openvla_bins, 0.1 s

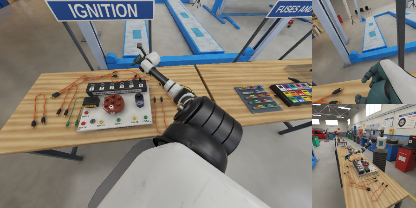R -170 -313 785, -81 24 54, 14 -81 58, 17, tips 15 24 124, 15 69 126, 6 44 74, -10 41 66, -22 39 60. Base. Head -52 55. Camera 640, 3 -55 -83

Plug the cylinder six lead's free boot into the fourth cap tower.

128 129 131 127 139 119 46 128 128 128 128 128 128 128 128 128 128 128 128 128 128 128 128 128 128 128 128
